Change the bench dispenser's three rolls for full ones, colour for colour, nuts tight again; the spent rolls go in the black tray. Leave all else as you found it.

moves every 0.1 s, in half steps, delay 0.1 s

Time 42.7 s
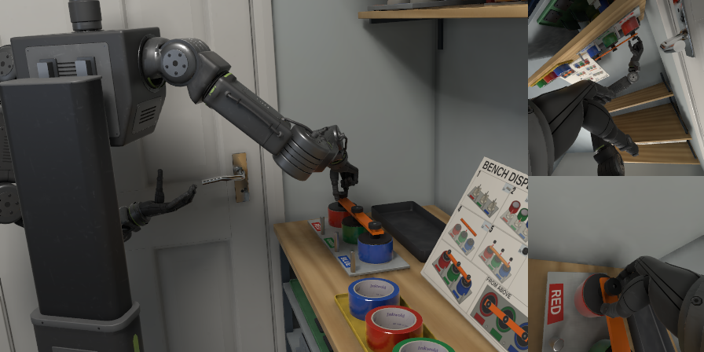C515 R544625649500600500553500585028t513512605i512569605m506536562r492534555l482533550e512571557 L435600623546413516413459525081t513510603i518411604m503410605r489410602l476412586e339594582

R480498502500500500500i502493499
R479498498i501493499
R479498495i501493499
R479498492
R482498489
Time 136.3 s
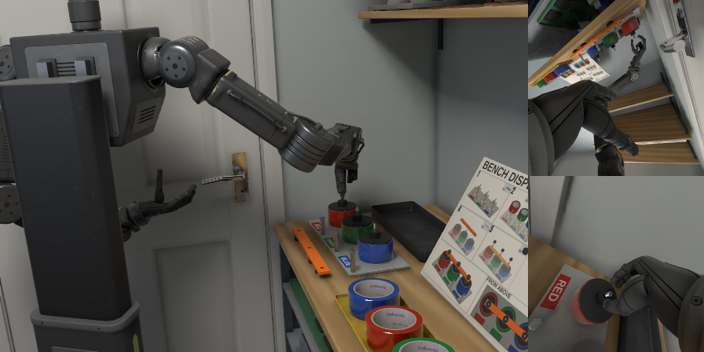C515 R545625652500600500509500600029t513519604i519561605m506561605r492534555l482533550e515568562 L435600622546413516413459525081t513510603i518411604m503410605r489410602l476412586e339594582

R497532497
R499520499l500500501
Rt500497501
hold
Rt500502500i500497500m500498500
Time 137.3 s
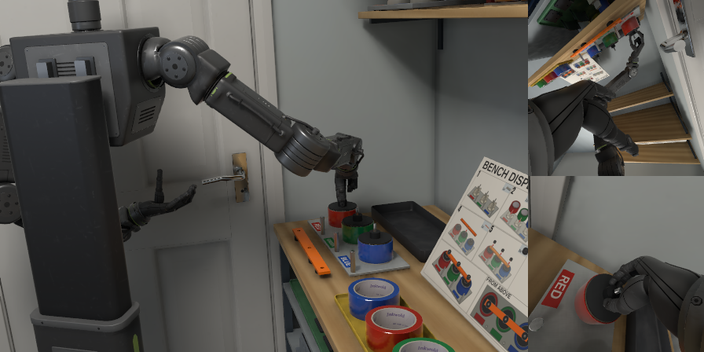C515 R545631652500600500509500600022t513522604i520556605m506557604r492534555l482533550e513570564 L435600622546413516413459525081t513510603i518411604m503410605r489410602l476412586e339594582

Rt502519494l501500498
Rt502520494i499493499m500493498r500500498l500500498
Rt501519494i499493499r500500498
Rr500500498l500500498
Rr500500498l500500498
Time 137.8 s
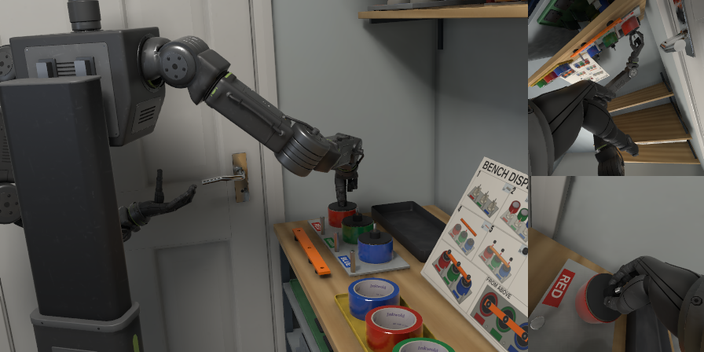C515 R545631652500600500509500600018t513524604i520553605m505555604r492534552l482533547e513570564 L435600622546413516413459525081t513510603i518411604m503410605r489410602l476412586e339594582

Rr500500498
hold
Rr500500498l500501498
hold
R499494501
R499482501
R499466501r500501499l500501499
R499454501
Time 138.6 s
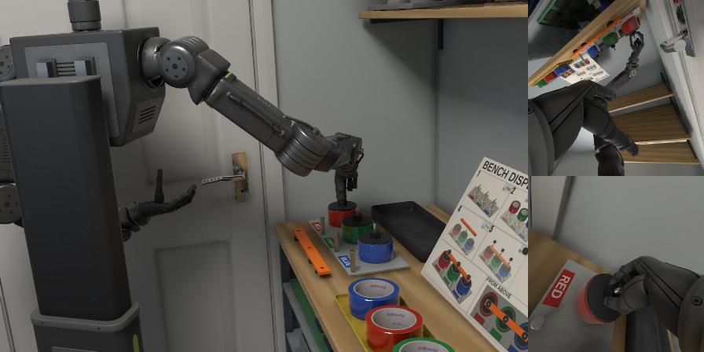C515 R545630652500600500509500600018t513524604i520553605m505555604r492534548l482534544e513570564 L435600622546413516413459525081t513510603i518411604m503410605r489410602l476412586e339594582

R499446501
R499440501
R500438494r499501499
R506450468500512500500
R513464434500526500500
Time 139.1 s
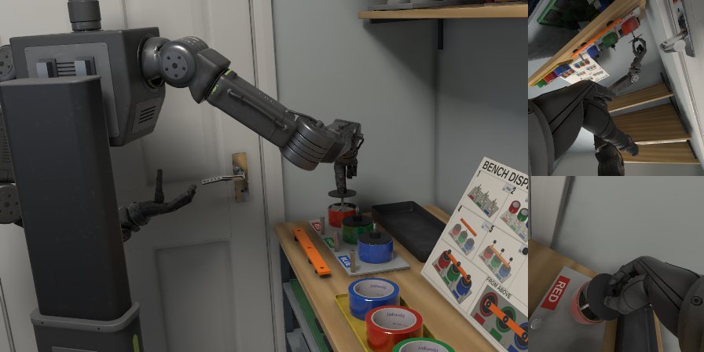C515 R545620652500600500509500600018t513524604i520554605m505555605r492535547l482535543e516567561 L435600622546413516413459525081t513510603i518411604m503410605r489410602l476412586e339594582

R520478403500540500500
R523486381500548500500
R527490369500552500500e469486390
R528494365500554500500
R530496364500556500500
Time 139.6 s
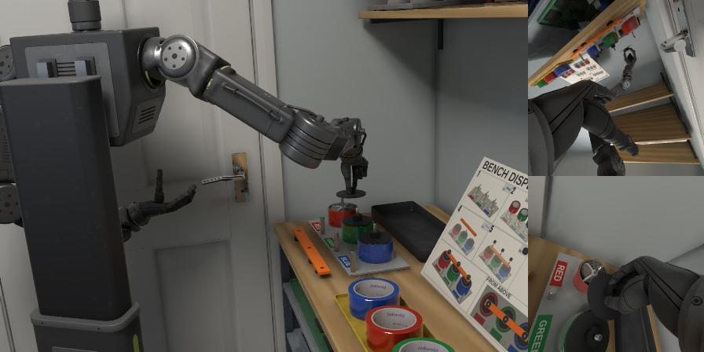C515 R549617633500600500535500594018t513525604i520554605m505556605r491535547l482535543e515561545 L435600622546412516413459525081t513510603i518411604m503410605r489410602l476412586e339594582

R530496364499556499500
R531498363499556499500
R530498361497556500500
R531498360497556500500
R531498360497556500500i498492497m500492497r500501500
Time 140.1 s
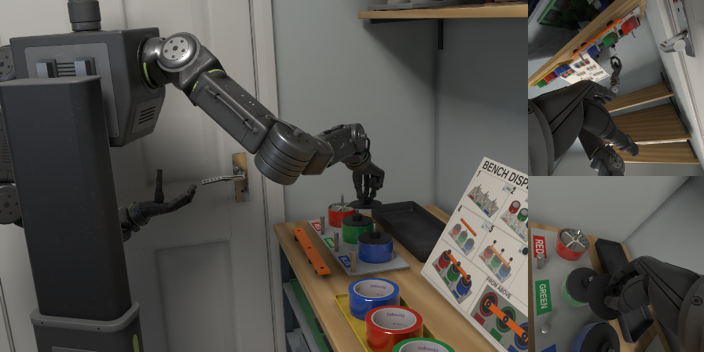C515 R555616608500600501566500576018t513525604i520554605m505556605r491535547l482535543e503564527 L435600622546412516413459525081t513510603i518411604m503410605r489410602l476412586e339594582

R530498361499558499500
R530498361499558499500
R528500362499558499500
R528504365497556500500
R526512378497556500500
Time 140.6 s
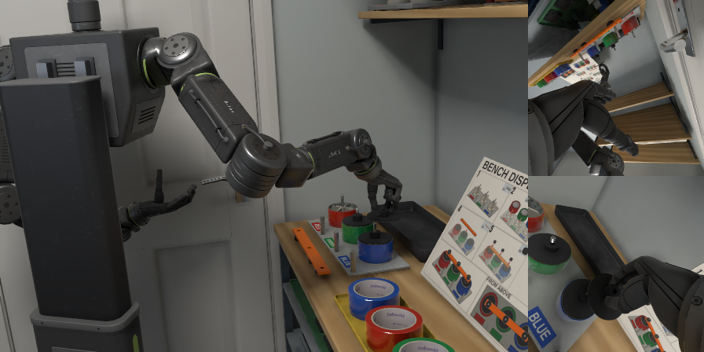C515 R561616582500600501588500547018t513525604i519554605m505556605r491536547l482535543e490566517 L435600622546412516413459525081t513510603i518411604m503410605r489410602l476412586e339594582

R523526389497554500500
R519556406500542500500
R515588421500530500500e471526510
R508612447
R503622470
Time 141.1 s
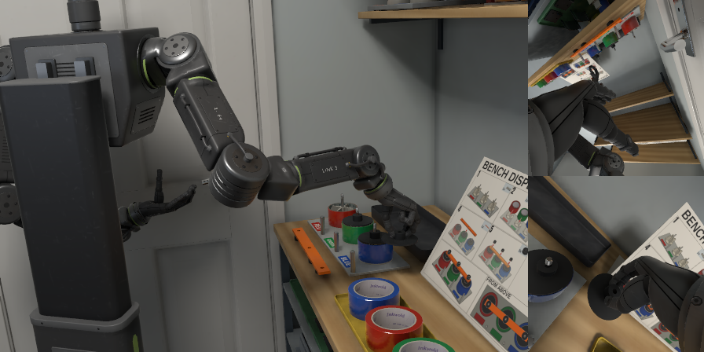C515 R566624563500600501598500520018t513525604i519554605m505556605r491536547l482535543e481570516 L435599622546413516413459525081t513510603i518411604m503410605r489410602l476412586e339594582

R499612487
R497594497
R496570501
R496548501t500517494
R496528501
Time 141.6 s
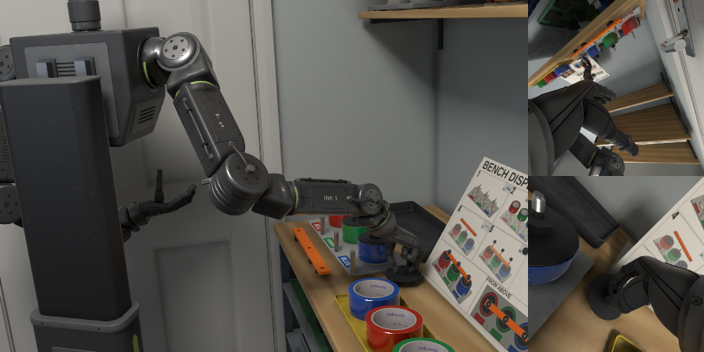C515 R566643560500600500598500518018t513525604i519554605m505556605r491536547l482535543e480575521 L435600622546413516413459525081t513510603i518411604m503410605r489410602l476412586e339594582

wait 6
R499498501
hold
R500498503
hold
hold
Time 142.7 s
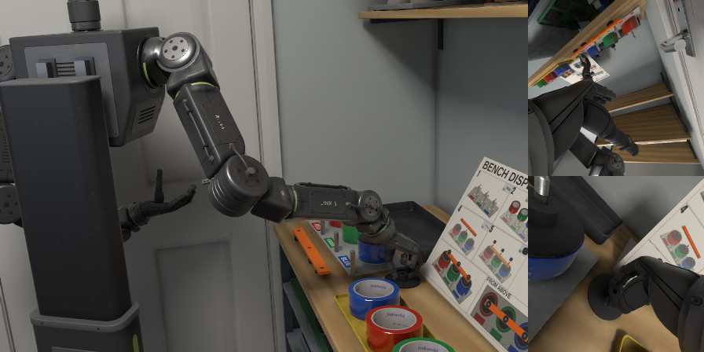C515 R566646560500600500598500518018t512525604i519554605m505556605r491536547l482535543e480577523 L435600622546412516413459525081t513510603i518411604m503410605r489410602l476412586e339594582

hold
Rt502513496i499494498m500493497
R497496500t500504499i500498499m500498499
Rt500499500i500501500m500501500
R497494500i500501500
Rt500499500i500502500m500502500
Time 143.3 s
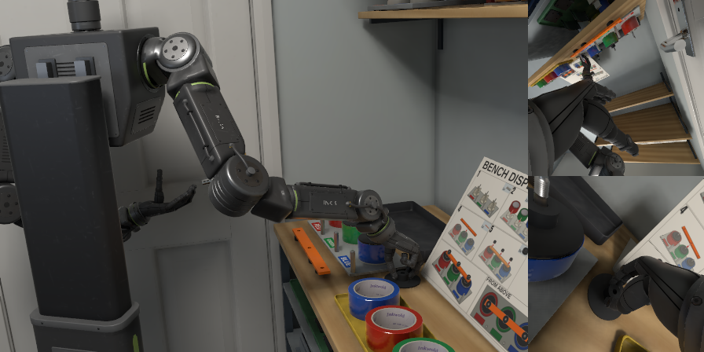C515 R566645560500600500598500518021t512523604i519555605m505557605r491536547l482535543e480577523 L435600622546412516413459525081t513510603i518411604m503410605r489410602l476412586e339594582

R499490501i500501500m500501500
R499468501t500497500i500503500m500503500
R499438501t500493500i500506500m500506500r500500501l500499501
R497402508r500498505l501498504
R494378520500498500500i500505500m500503500r500499504l500499503
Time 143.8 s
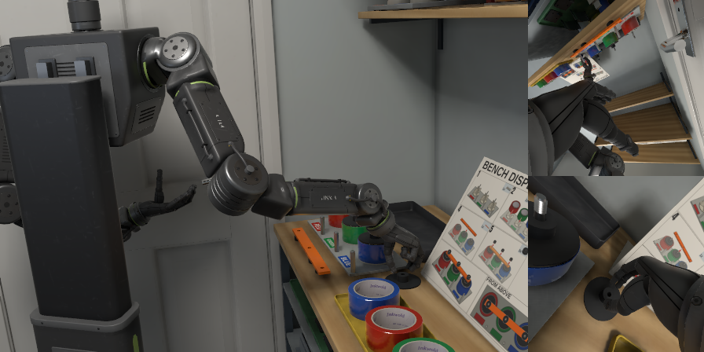C515 R566640560500600500598500518030t512519604i519560605m505562605r491536547l481535543e480576522 L435600622546412516413459525081t513510603i518411604m503410605r489410602l476412586e339594582

R485380549500488500500t501498500r500497504l501499505
R478398583500478500500r500498503
R470426615500466500500l501499503
R463452637499460501500r500500502e549490518
R460468648499458501500l500500501e555496531
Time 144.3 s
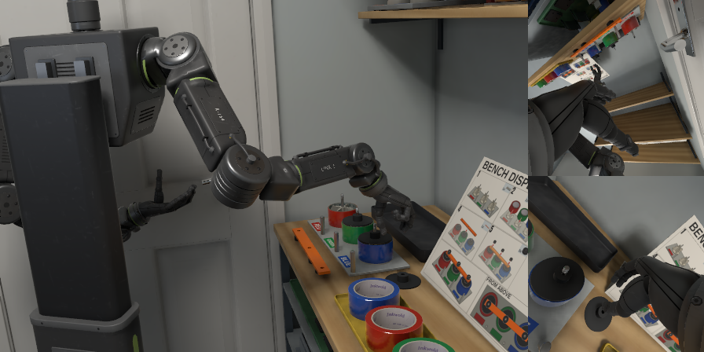C515 R563621572500600500596500528035t513516604i519563605m505563605r492533553l482533549e482571517 L435599622546412516412459525081t513510603i518411604m503410605r489410602l476412586e339594582

R457478654500458500500l500500501e561500539
R457482654501458501500r500501501e562502549
R457482654501456501500
R460482651501458501500r500501501
R461486644500460500500
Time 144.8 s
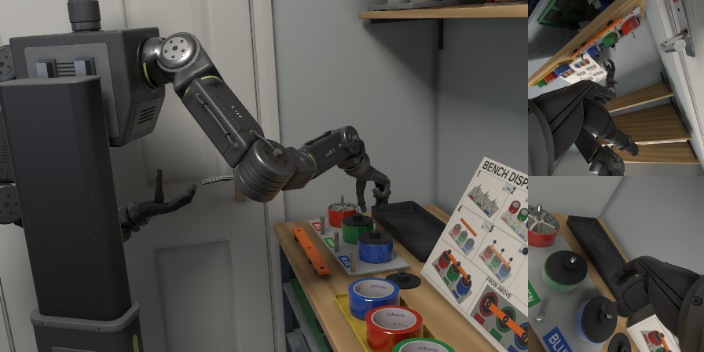C515 R556617601500600499585500553035t513515604i519563605m505563605r492534555l482533550e493571525 L435600622546413516413459525081t513510603i518411604m503410605r489410602l476412586e339594582

R468500619500466500500
R475514588501474499500
R484524553
R489528526503492500500
R494520511
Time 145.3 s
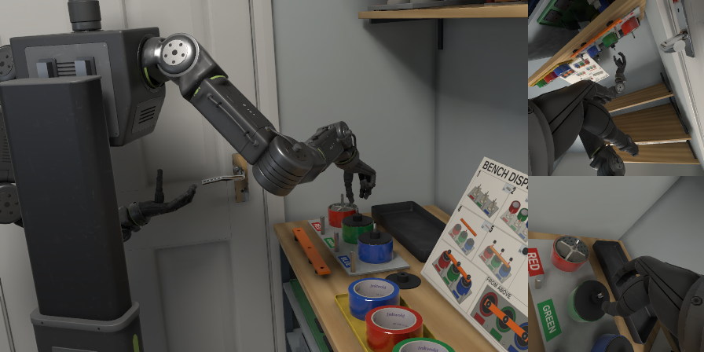C515 R551618620500600499573500568035t513515604i519563605m505563605r492534555l482533550e502572536 L435600622546413516413459525081t513510603i518411604m503410605r489410602l476412586e339594582

hold
hold
hold
hold
R499516499t500502500i500499500m500498500
R500532497t500503500i500500501m500499500
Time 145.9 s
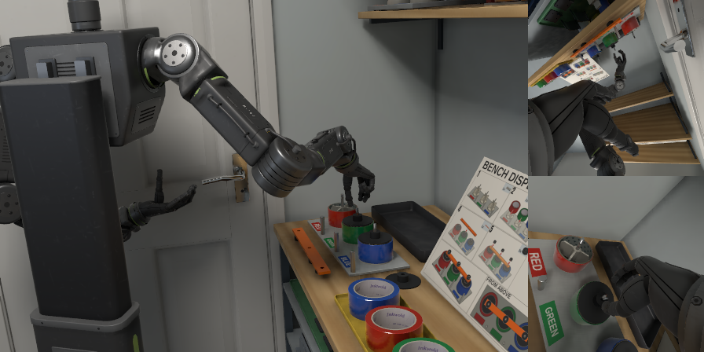C515 R551620621500600500573500569035t513515604i519563605m505563605r492534555l482533550e501573537 L435600622546413516413459525081t513510603i518411604m503410605r489410602l476412586e339594582

R500546497t500510499i500496500m500496500r500500499l500500499
R500548497t499500500i501500500m500501500r500500501l501500500
R499542499t500507499i500496500m500496500r500500499l500500499
R497532500t500496500i500500501m500500501r500500501l500500501
Ri500499500
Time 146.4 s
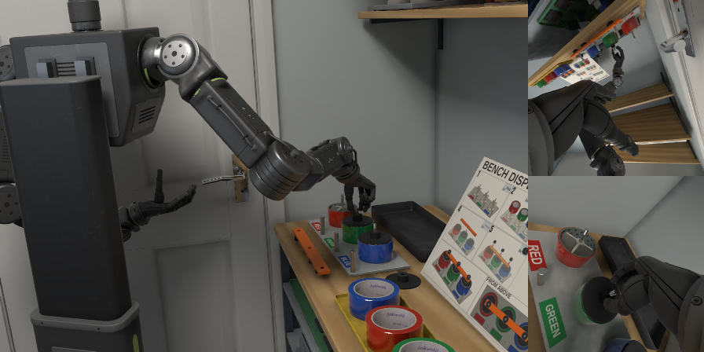C515 R551628621500600500573500569028t512520604i520562605m505561605r492534555l482533550e500575538 L435600622546413516413459525081t513510603i518411604m503410605r489410602l476412586e339594582

Rt500496501
Rm500501500
Rt500502500i500497500m500496499
Rt500508500i500492500m500494499
Rt500506500i500491500
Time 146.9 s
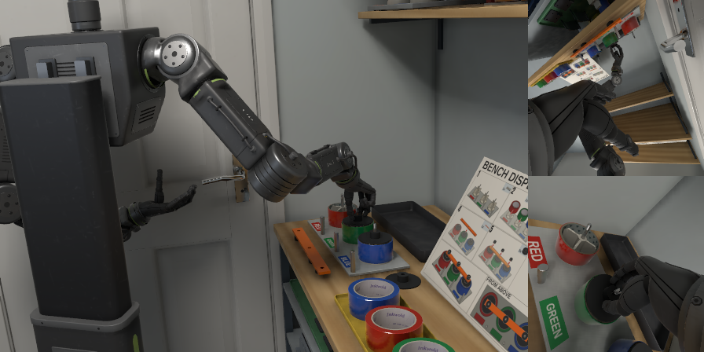C515 R551630621500600500573500569030t512517605i520560605m505560605r492534556l482533551e499576539 L435600622546413516413459525081t513510603i518411604m503410605r489410602l476412586e339594582

Rt500505500i500495500m500495500
Rt500499500i500496500m500496501
Rt500501500i500499500m500500501
Rt501510498i499496499m500498499r500500499l500500499
Rt502519495i499493498m500495497r500500497l501500498
Rt502523492i498490496m499491495
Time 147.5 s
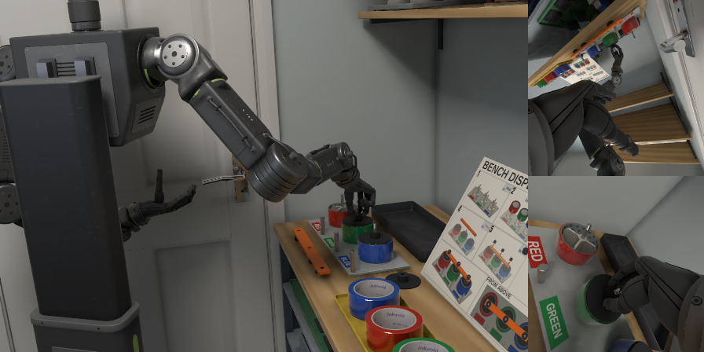C515 R551630621500600500573500569019t513521605i520552605m505554605r492534555l482533550e499576539 L435600622546413516413459525081t513510603i518411604m503410605r489410602l476412586e339594582

Rl501500498
Rt502522492i498489496m499490496r500500498l501500498
Rr500500498
Rt501522493r500500498l500500498
Rr500500498l500500498
hold
R499496499r500500498l500500498
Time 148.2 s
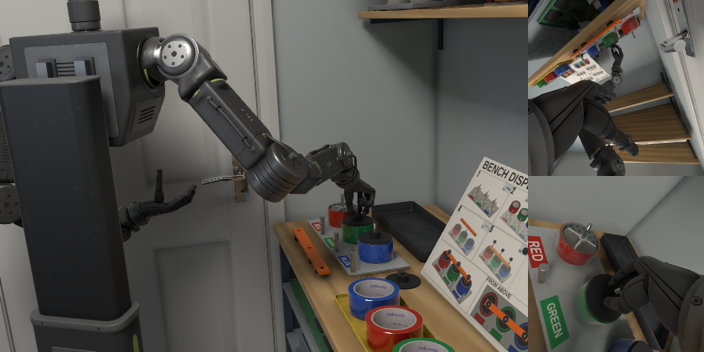C515 R551630621500600500573500569017t513523605i520551605m504553605r492534551l482533546e499576539 L435600622546413516413459525081t513510603i518411604m503410605r489410602l476412586e339594582

R499484499
R499470499
R499456499r500501498l500501499
R499448501
R499442501
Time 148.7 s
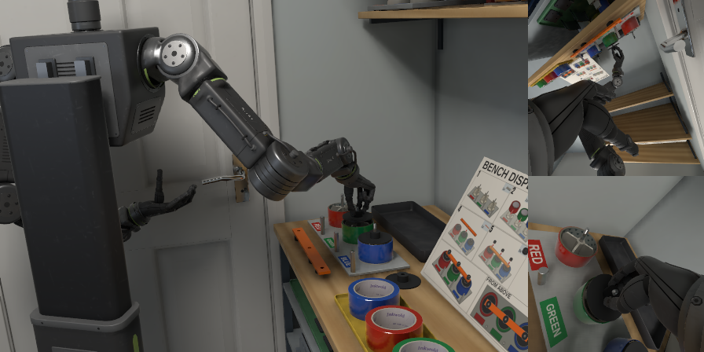C515 R551626620500600500573500569017t513523605i520552605m504553605r492534548l482533544e500575538 L435600622546413516413459525081t513510603i518411604m503410605r489410602l476412586e339594582

R499440496500502500500
R507440469500508500500
R515446437500516500500
R523464400500526500500
R528482374500534500500
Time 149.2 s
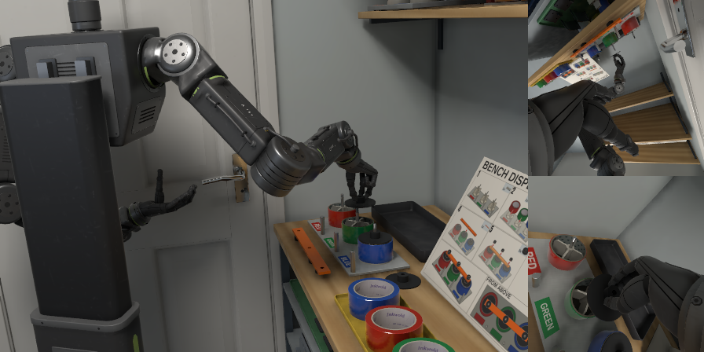C515 R552616616500600500576500565017t512523605i520552605m504554605r492534548l482534544e501572534 L435600622546413516413459525081t513510603i518411604m503410605r489410602l476412586e339594582

R533496356497538500500
R536504347497542500500e442488434
R538508346497542500500
R536508344499542499500
R536508344499542499500
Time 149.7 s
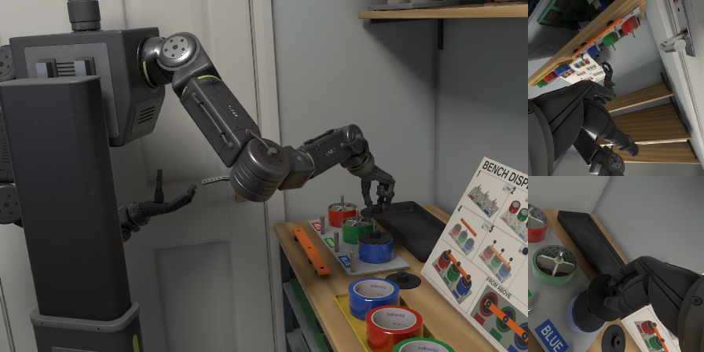C515 R559616589500600500590500545017t512523605i520552605m504554605r492534548l482534544e491570522 L435600622546412516413459525081t513510603i518411604m503410605r489410602l476412586e339594582

R536508344499542499500
R536510344499542499500
R536512344499542499500t500521493r500501499l500501499
R536516347499544499500
R534526351500546500500
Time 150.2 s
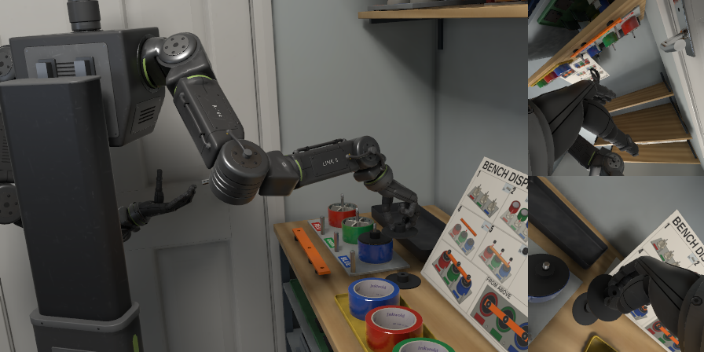C515 R566617560500600500598500519017t512523605i520551605m504554605r492535547l482534543e481568514 L435600622546412516413459525081t513510603i518411604m503410605r489410602l476412586e339594582

R531552368500540500500e487504498
R523580389499530501500e497512508
R516604426497518500500
R507614458t503521493m501489495r499501500
R502606482
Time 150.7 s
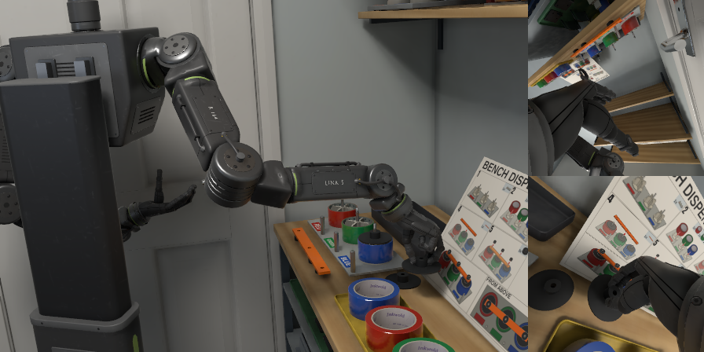C515 R572630538499600501600501498017t511523604i520551605m504554605r492535547l482535543e479569514 L435599622546413516413459525081t513510603i518411604m503410605r489410602l476412586e339594582

R499590496
R497566500
R496546501
R496526501
hold
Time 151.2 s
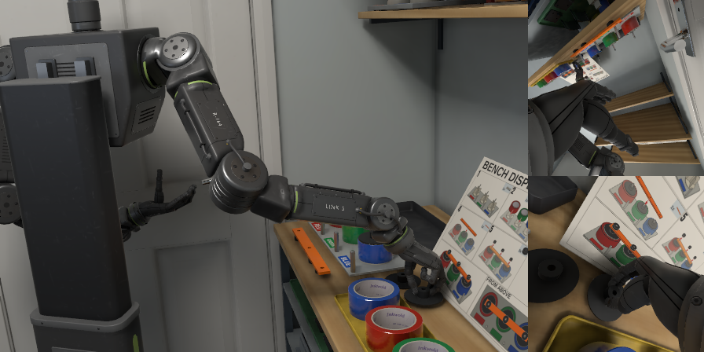C515 R572644537500600500600500497017t511523604i520551605m506554605r491536547l482535543e480574520 L435600622546413516413459525081t513510603i518411604m503410605r489410602l476412586e339594582

R499504501
Rt504521493
hold
hold
Rt501511497i499495499m499494498
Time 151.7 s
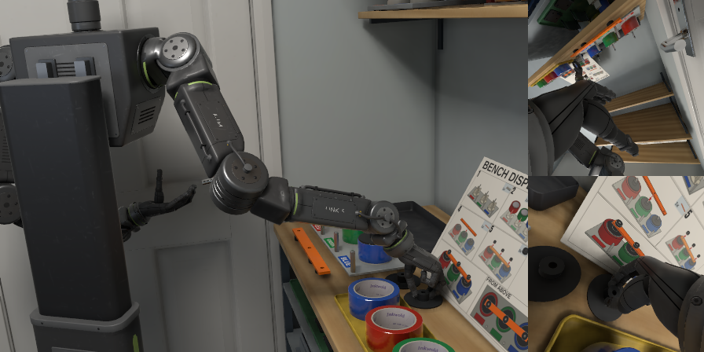C515 R572646537500600500600500497017t512523605i520551605m506554605r491536547l482535543e481575521 L435600622546413516413459525081t513510603i518411604m503410605r489410602l476412586e339594582

R499496501t499500500i500499500m500500501
R499494501t499499500i500501500m500501500
Rt499499500i500501500m501502500
R497494500t500499499i500502499m500502499
R497490500t500501500i500500499m500500499
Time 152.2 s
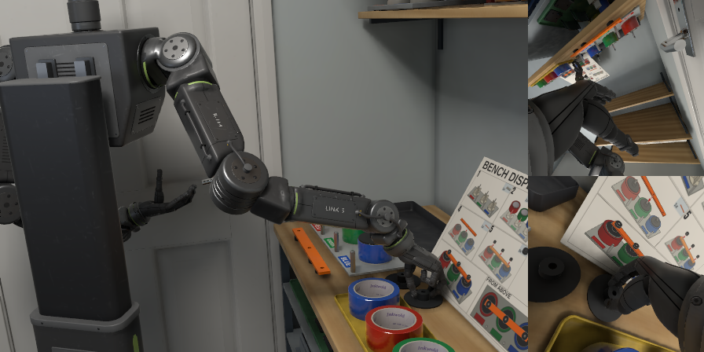C515 R572645537500600500600500497021t511521605i520553605m506556605r491536547l482535543e481575521 L435599622546412516412459525081t513510603i518411604m503410605r489410602l476412586e339594582

R497468500t500496500i500506500m500505500r500500501l500500501
R497442506t501493500i500510500m500508500r500499504l500500502
R490422531500492500500t501494500i500509501r500499503l501498503
R482414560500484500500i500506500m499503500r500498505l501498504
R472420594500474500500r500500503l500499502
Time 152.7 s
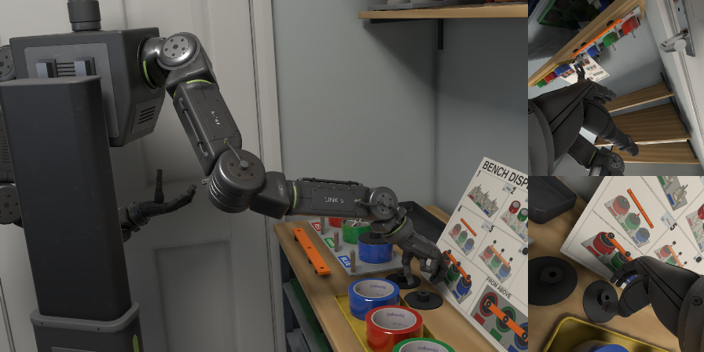C515 R572637538500600500600500498035t512515605i520562605m506564605r491535550l482534545e479573518 L435600622546412516412459525081t513510603i518411604m503410605r489410602l476412586e339594582

R464430617500466500500t501500500r500501503l500500502
R459440633501460501500r500500502
R455446640501458501500r500500502l501500501
R454448642501458501500l500500501
R454450642501458501500r500500501l500500501e534492510
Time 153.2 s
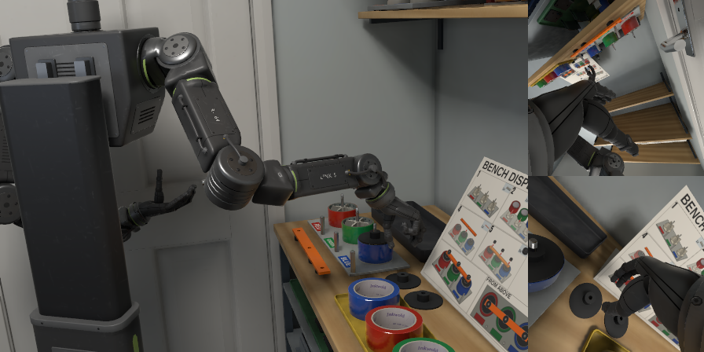C515 R565625560500600499598500520036t513515605i520564605m505563605r491535554l482533548e479571516 L435600622546412516412459525081t513510603i518411604m503410605r489410602l476412586e339594582

R457452640501460501500r500499501l500500501e543492515
R459458630501462501500l501500501e545492519
R466476608500468500500l501500501e539498521
R474498581500476500500
R484514550l500500501
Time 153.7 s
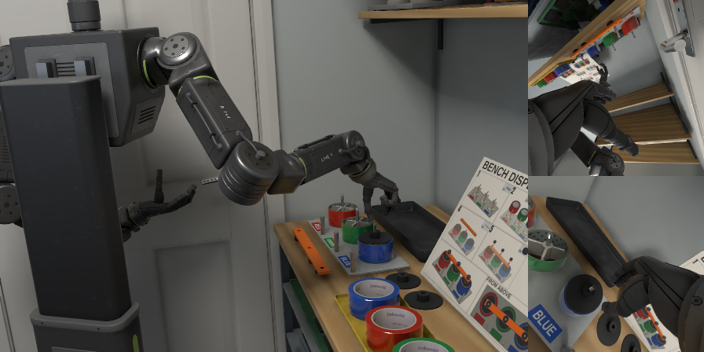C515 R558617584500600499590500543036t513515605i520564605m505563605r491534555l482533549e486570518 L435600622546413516413459525081t513510603i518411604m503410605r489410602l476412586e339594582

R490522525
R495518510
hold
hold
hold
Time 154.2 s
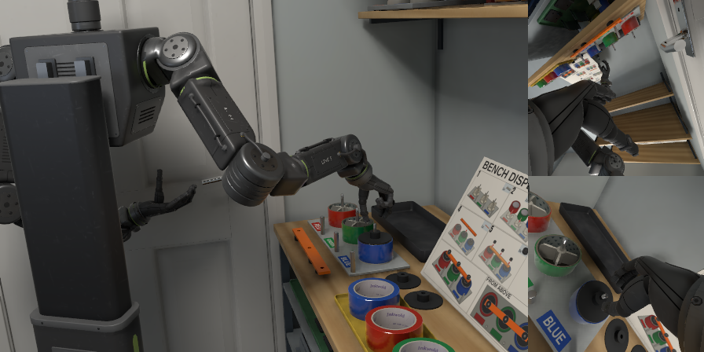C515 R557620589500600499588500547036t513515605i520564605m505563605r491534555l482533550e488571521 L435600622546413516413459525081t513510603i518411604m503410605r489410602l476412586e339594582

hold
R499514501t500503500i500498500m500498500
R497530500t500504500i499499500
R497544500t501511498i499495500m500495499r500500498l500500499
R497548500t500502500i500499500m500499500r501500500l501500500
R499542501501500499500t500499500i500499500r500500501
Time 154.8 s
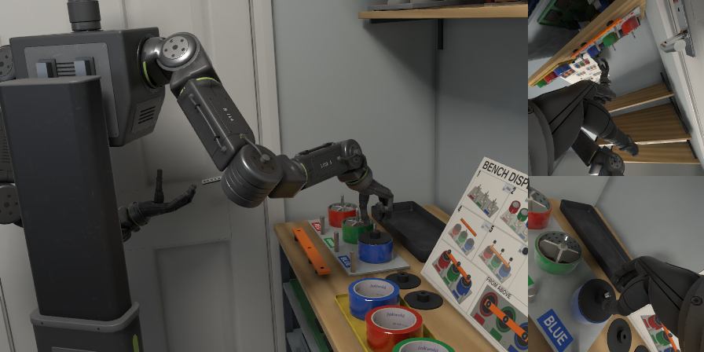C515 R557624589500600499588500547030t513519604i520562605m505561605r491534555l482533550e487572522 L435600622546413516413459525081t513510603i518411604m503410605r489410602l476412586e339594582

R499532501r500500501l500500501
R499518501
hold
R497502500t500499500
Rt500503500i500498500m500498500
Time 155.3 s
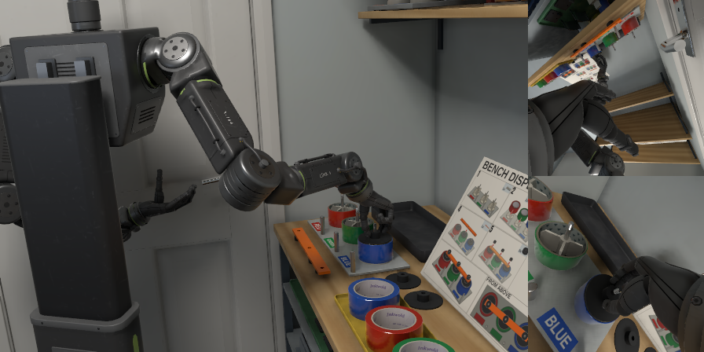C515 R557630589500600500588500547030t513518604i520561605m505561605r492534556l482533550e486574523 L435600622546413516413459525081t513510603i518411604m503410605r489410602l476412586e339594582

R497500500t500508500i500492500m500492500
Rt500502500i500498500m500499500
Rt500508498i500497499m500496499r500500499l500500499
Rt501514496i499496499m500495498r500500497l501500498
Rt502520494i499492498m500491497
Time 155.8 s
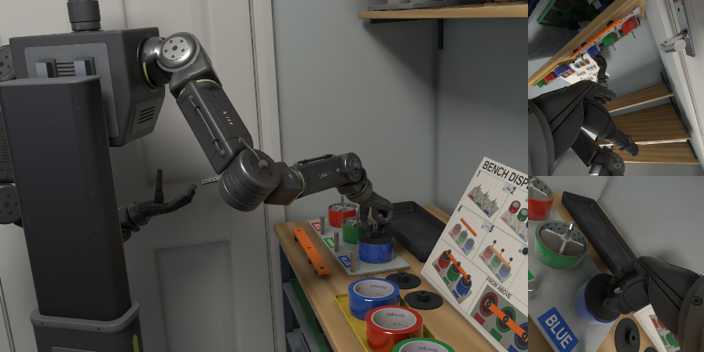C515 R557630589500600500588500547023t513522604i520557605m505557605r492534555l482533550e486575523 L435600622546412516413459525081t513510603i518411604m503410605r489410602l476412586e339594582

Rl501500498
Rt502519494i499491498m500491497r500500498l501500498
Rr500500498
Rr500500498l500500498
Rt502520493m499492497r500500498l500500498
hold
Rr500500498l500500498
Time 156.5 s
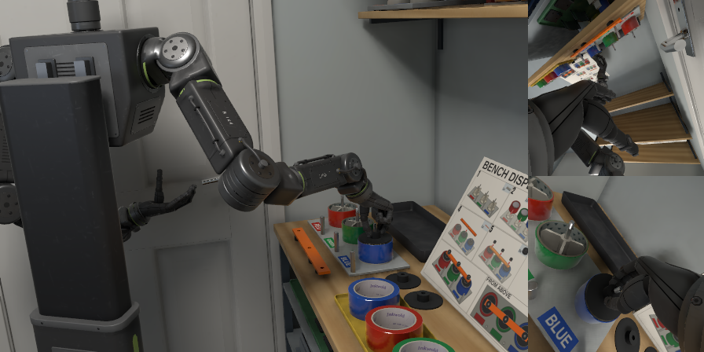C515 R557630589500600500588500547018t513524604i520555605m506555605r492533551l482533546e486575523 L435600622546412516413459525081t513510603i518411604m503410605r489410602l476412586e339594582

R499496501
R499484501
R499470501r500501499l500501499
R499458501
R500450500
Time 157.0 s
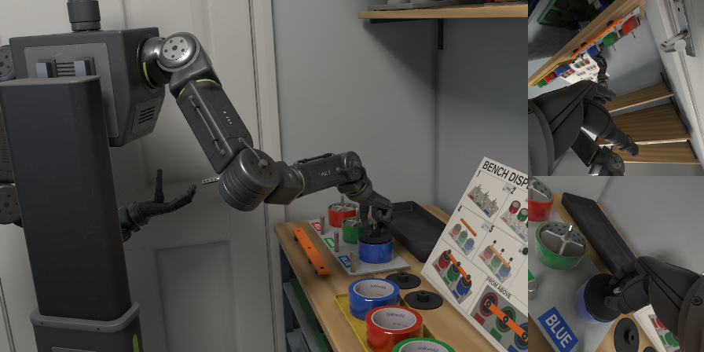C515 R556629589500600500588500547018t513524604i520555605m505555605r492534549l482533544e486574523 L435600622546413516413459525081t513510603i518411604m503410605r489410602l476412586e339594582

R499446501
R497446497t501519493r499501499l500501499
R482454481500510500500
R464464457500520500500
R439480428499534501500
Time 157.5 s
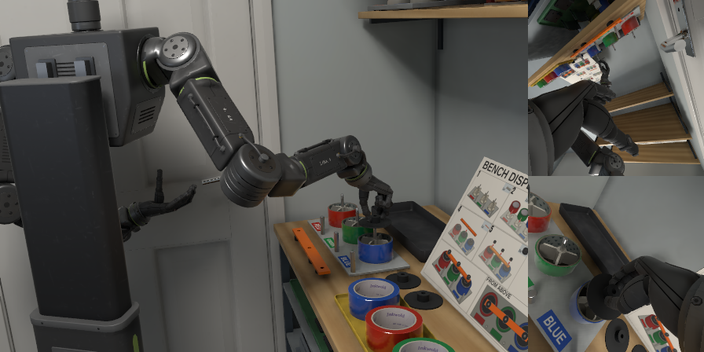C515 R556620588501600500588499547018t513525604i520555605m505555605r491535548l482535543e486571520 L435600622546413516413459525081t513510603i518411604m503410605r489410602l476412586e339594582

R423492408500542500500i499491497r500501499e391506459
R414502395500548500500e374506461
R412508393500552500500e365504469
R418516399499554501500
R426528411499552501500
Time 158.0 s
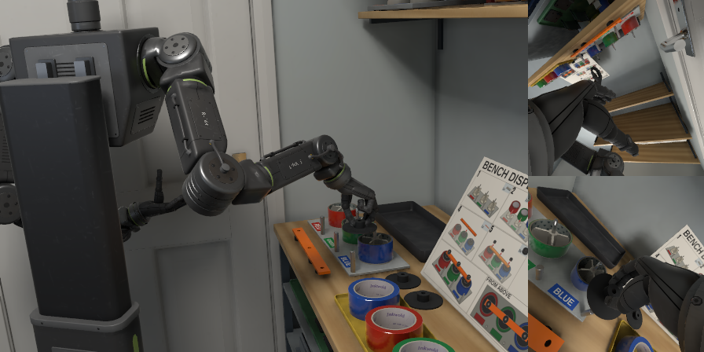C515 R543618572500600501597499523018t513525604i520555605m505555605r491536547l482535543e467573513 L435600622546412516412459525081t513510603i518411604m503410605r489410602l476412586e339594582

R435556424499540501500
R447584437499526501500
R464604457
R478610476
R489598491
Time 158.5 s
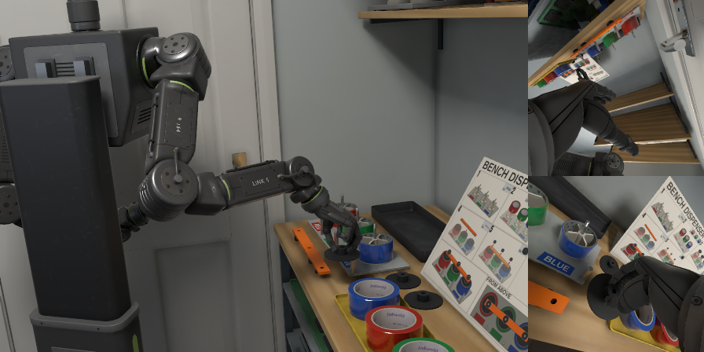C515 R532629558500600500600500498018t513525604i520555605m505555605r491536547l482535543e447575515 L434599622546412516412459525081t513510603i518411604m503410605r489410602l476412586e339594582

R493582498
R496560501
R497542503
R499524501
hold
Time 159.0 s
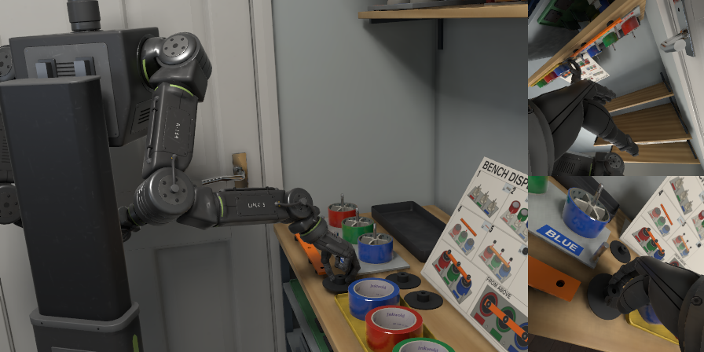C515 R531644557500600500600500497018t513525604i520555605m505555605r491536547l482535543e445579520 L435600622546413516413459525081t513510603i518411604m503410605r489410602l476412586e339594582

hold
hold
hold
Rt501513496i499493498m500493498
R499498501t500505499i500497499m500498499
R499496501t500499500i500501500m500501500
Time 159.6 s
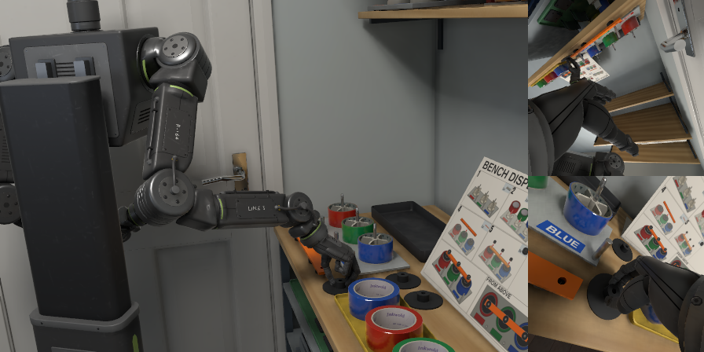C515 R531646557500600500600500497018t513525604i520555605m505555605r491536547l482535543e445580520 L435599622546412516412459525081t513510603i518411604m503410605r489410602l476412586e339594582

Rt500499500m500501500
R500494500t500499500i500502500m500501500
R500492500m500501500
R500480500
R499468501
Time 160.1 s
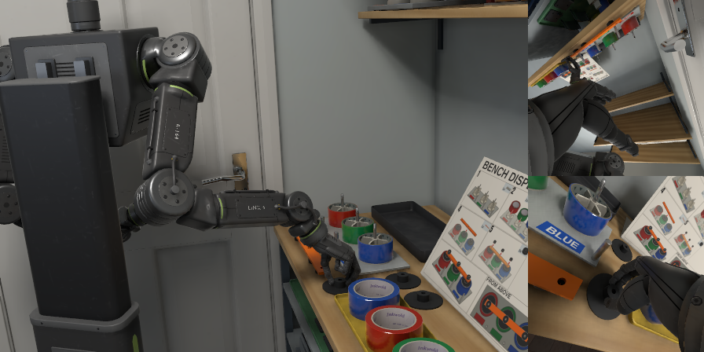C515 R531645557500600500600500497023t512522604i520558605m505557605r491536547l482535543e445579520 L435599622546412516412459525081t513510603i518411604m503410605r489410602l476412586e339594582

R499464501i500499500
R499468501t500499500r500500501l500499501e502488485
Rt500498500i499500500r500498505l500498505e503490489
Rr500499504l500499504
Rm501500500r500499506
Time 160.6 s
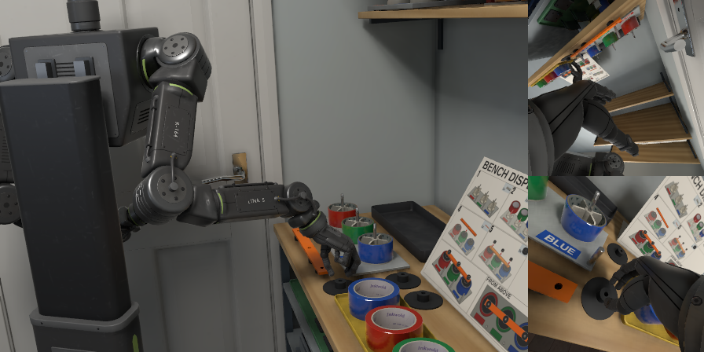C515 R531640557500600500600500497023t512522604i520557605m505558605r491535548l481534544e445578518 L435599622546412516412459525081t513510603i518411604m503410605r489410602l476412586e339594582

Rl501500504
Rr500499504
Rr500500502l501499502
Ri500501500l500500501
Rt500494502i501509501m500504501r500500501
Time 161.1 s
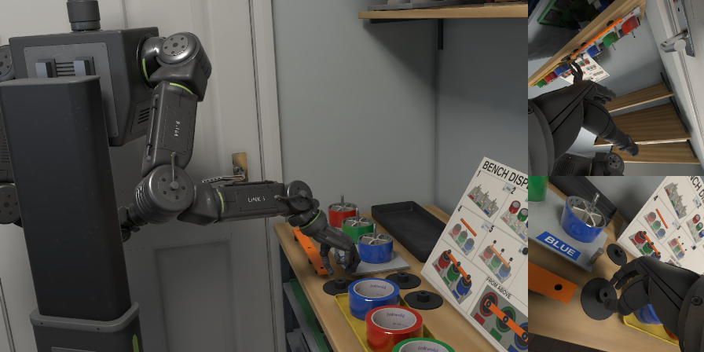C515 R531639557500600500600500497025t512521604i519558605m506558605r491534555l482533550e445577518 L435599622546412516412459525081t513510603i518411604m503410605r489410602l476412586e339594582

Rt500477501i501526498m500518500r500501512l500499505
Rt499461494i499539492m499536495r497521536l500504523
Rt499458486i497541485m498541490r497556539l496532537
Rt500468484i497529486m498534487r498569522l491566520
Rr499556501l492567499
